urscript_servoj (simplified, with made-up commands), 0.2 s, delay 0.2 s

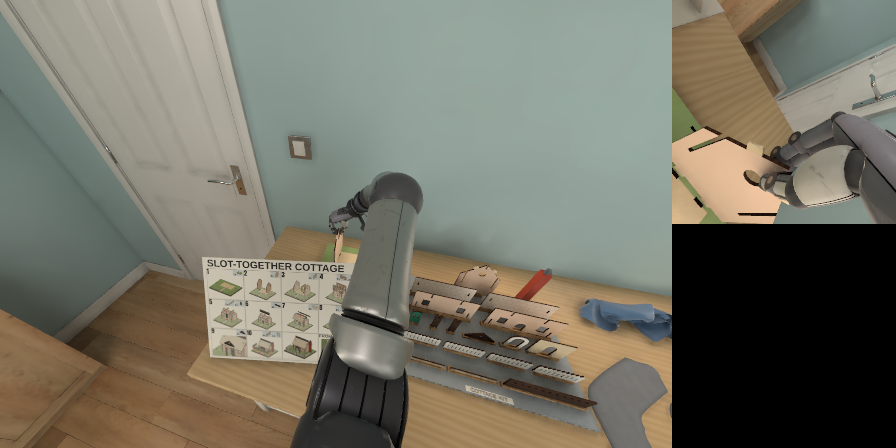R joints 8 115 99 65 31 -49 -114, 226 -671 165, 4 -14 -99, 100 8 3, 0, tips 13 32 104, 20 45 106, 6 44 105, -9 36 47. Torso joints 829. Base. Head -75 40. Camera 72 -85 712, 20 -74 -64, -96 -27 0
servoj([0.1468, 2.0094, 1.7261, 1.1361, 0.5366, -0.8500, -1.9954])
rq_move(255)
set_thumb([0.013, 0.032, 0.104])
set_index([0.020, 0.045, 0.106])
set_middle([0.006, 0.044, 0.105])
set_ring([-0.009, 0.036, 0.047])
set_torso([0.829])
set_base([0.000, 0.000, 0.0000])
set_head([-1.3008, 0.6983])

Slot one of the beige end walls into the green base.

servoj([0.1613, 1.9863, 1.7167, 1.1315, 0.5390, -0.8322, -2.0139])
set_thumb([0.015, 0.044, 0.101])
set_index([0.018, 0.038, 0.103])
set_middle([0.005, 0.037, 0.102])
set_ring([-0.009, 0.035, 0.047])
set_base([0.000, 0.000, 0.0001])
set_head([-1.2989, 0.6986])
